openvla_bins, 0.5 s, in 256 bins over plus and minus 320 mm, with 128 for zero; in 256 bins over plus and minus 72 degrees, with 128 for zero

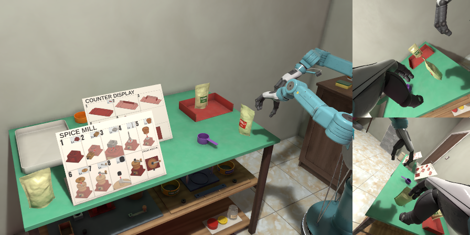R 571 -125 1648, -15 88 45, -95 0 -31, 52, tips 15 14 124, 21 80 125, 4 80 126. L 430 -31 1499, -12 79 60, 61 54 -58, 52, tips 15 -13 124, 21 -80 125, 5 -80 125. Base. Camera 936, 2 -87 -49

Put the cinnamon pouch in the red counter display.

128 128 128 128 128 128 139 128 128 128 128 128 128 128 128 128 128 128 128 128 128 128 138 128 128 128 128 128 128 128 128 128 137 143 128
